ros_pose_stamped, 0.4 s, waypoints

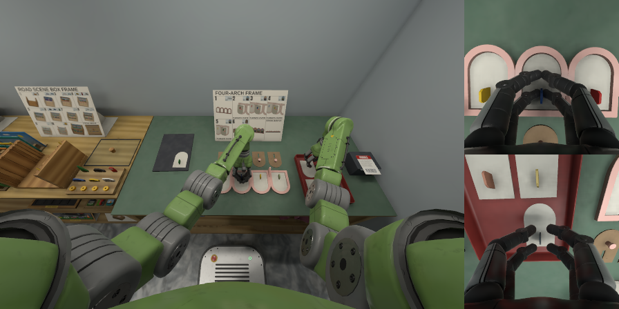R 545 -425 69, -3 0 -100, 0 100 0, 16, tips 18 -16 146, 18 16 147, -18 16 146, -18 -16 146. L 470 -51 32, -39 1 -92, 1 100 0, 0, tips 18 6 146, 18 -7 146, -18 -8 146, -18 8 147. Base. Head 0 54. Camera 107 -3 758, 58 0 -81, 0 -100 0
right_pose: {position: {x: 0.5445, y: -0.4248, z: 0.0693}, orientation: {x: -0.001, y: -1.000, z: 0.001, w: 0.013}}
right_gripper: {position: 0.0157}
right_thumb: {thumb_x: 0.0182, thumb_y: -0.0158, thumb_z: 0.1462}
right_index: {index_x: 0.0184, index_y: 0.0159, index_z: 0.1467}
right_middle: {middle_x: -0.0184, middle_y: 0.0162, middle_z: 0.1464}
right_ring: {ring_x: -0.0184, ring_y: -0.0163, ring_z: 0.1462}
left_pose: {position: {x: 0.4703, y: -0.0508, z: 0.0324}, orientation: {x: -0.005, y: -0.980, z: -0.002, w: 0.197}}
left_gripper: {position: 0.0000}
left_thumb: {thumb_x: 0.0181, thumb_y: 0.0060, thumb_z: 0.1462}
left_index: {index_x: 0.0184, index_y: -0.0071, index_z: 0.1461}
left_middle: {middle_x: -0.0184, middle_y: -0.0080, middle_z: 0.1465}
left_ring: {ring_x: -0.0184, ring_y: 0.0083, ring_z: 0.1465}
base: {forward: 0.0000, left: 0.0000, turn_left: 0.000}
head: {pan: 0.001, tilt: 0.948}

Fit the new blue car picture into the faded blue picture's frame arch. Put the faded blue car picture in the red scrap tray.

right_pose: {position: {x: 0.5002, y: -0.3275, z: 0.0974}, orientation: {x: -0.002, y: -1.000, z: 0.000, w: 0.006}}
right_gripper: {position: 0.0156}
right_thumb: {thumb_x: 0.0181, thumb_y: -0.0159, thumb_z: 0.1462}
right_index: {index_x: 0.0184, index_y: 0.0165, index_z: 0.1463}
right_middle: {middle_x: -0.0184, middle_y: 0.0159, middle_z: 0.1464}
right_ring: {ring_x: -0.0184, ring_y: -0.0159, ring_z: 0.1463}
left_pose: {position: {x: 0.4701, y: -0.0502, z: 0.0317}, orientation: {x: -0.005, y: -0.981, z: -0.001, w: 0.196}}
left_gripper: {position: 0.0156}
left_thumb: {thumb_x: 0.0181, thumb_y: 0.0156, thumb_z: 0.1464}
left_index: {index_x: 0.0184, index_y: -0.0156, index_z: 0.1464}
left_middle: {middle_x: -0.0184, middle_y: -0.0164, middle_z: 0.1466}
left_ring: {ring_x: -0.0184, ring_y: 0.0159, ring_z: 0.1468}
base: {forward: -0.0002, left: 0.0000, turn_left: 0.000}
